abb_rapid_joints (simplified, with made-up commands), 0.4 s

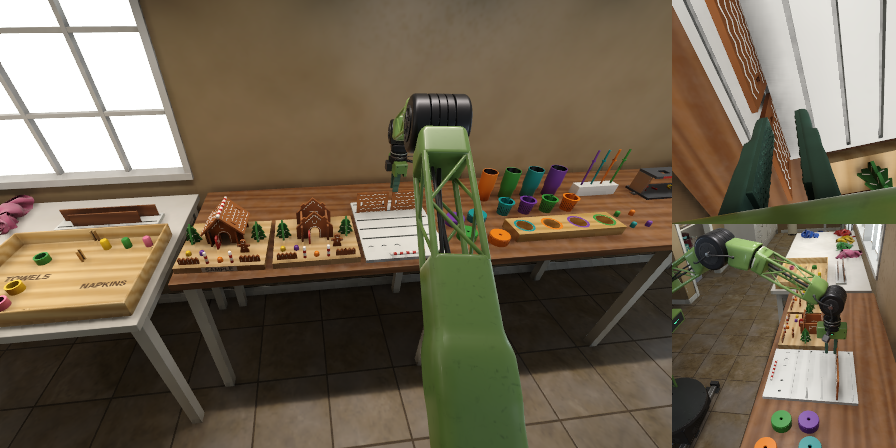R joints 9 57 60 0 63 81, 1081 -165 120, 0 1 -100, -100 1 0, 22. Torso joints 615. Base. Camera 26 185 757, 80 -9 -60, -11 -99 0
MoveAbsJ [9.3,57.4,60.2,0.3,62.7,81.0], v10, fine, tool0;
g_MoveTo 21.7;
Set_torso [614.7];
Set_base [0.0,0.0,0.0];

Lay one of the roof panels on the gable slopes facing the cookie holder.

MoveAbsJ [12.2,61.8,51.4,0.1,66.9,77.7], v200, fine, tool0;
Set_base [0.0,-0.1,0.0];
